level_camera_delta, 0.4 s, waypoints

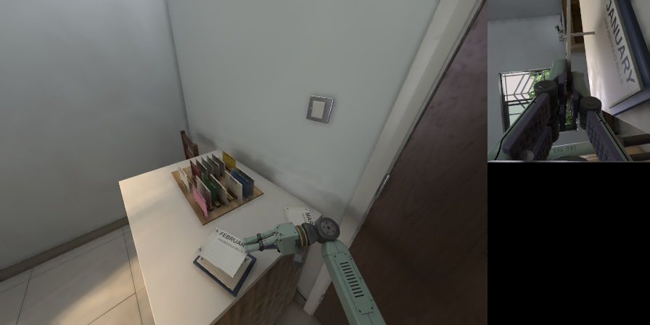R 18 476 305, -98 10 -14, 11 99 -6, 3. Base. Camera 552, 0 50 86, 100 0 0

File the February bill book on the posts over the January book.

R500524502497500497498 B500500500
